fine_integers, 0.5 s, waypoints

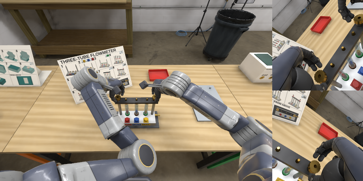R 501 -101 209, 0 7 -100, 100 1 0, 36, tips 15 22 125, 24 72 125, 7 72 125, -10 40 66, -21 39 60. L 500 90 209, -3 -6 -100, -89 45 0, 36, tips 15 -22 125, 24 -72 126, 6 -73 125, -10 -40 66, -22 -39 60. Base. Head 0 49. Camera 112 -2 698, 66 0 -75, 0 -100 0
50070,-10070,20939,-21741,-21948,-834,3574,1458,2150,12455,2388,7216,12534,656,7233,12503,-956,3995,6606,-2127,3905,5964,49977,9041,20852,16148,-26248,602,3590,1513,-2154,12463,2383,-7234,12553,601,-7253,12535,-998,-4036,6602,-2156,-3917,5972,0,0,0,-20,8488

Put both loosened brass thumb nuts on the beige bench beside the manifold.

50071,-9870,20739,-21652,-21881,-1022,3513,1453,2167,12401,2360,7192,12530,651,7269,12506,-963,4010,6604,-2098,3904,5973,49980,9014,20895,16173,-26222,611,3535,1484,-2122,12442,2329,-7217,12541,652,-7193,12516,-1023,-4041,6656,-2103,-3915,6021,39,-41,-8,-25,8484
